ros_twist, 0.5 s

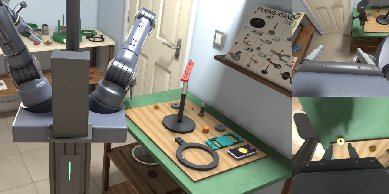R 388 -289 846, -29 -14 -95, 39 -92 1, 47. L 372 205 1193, 46 -61 -64, -87 -45 -20, 110. Base. Camera -1337 -54 1717, 88 -17 -44, -14 -98 10

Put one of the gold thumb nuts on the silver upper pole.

right_twist: {linear: {x: -0.001, y: 0.003, z: -0.009}, angular: {x: -0.01, y: 0.03, z: -0.03}}
right_gripper: {position: 0.047}
left_twist: {linear: {x: -0.001, y: 0.000, z: 0.000}, angular: {x: 0.00, y: 0.00, z: 0.00}}
left_gripper: {position: 0.110}
cmd_vel: {linear: {x: 0.000, y: 0.000}, angular: {z: 0.000}}
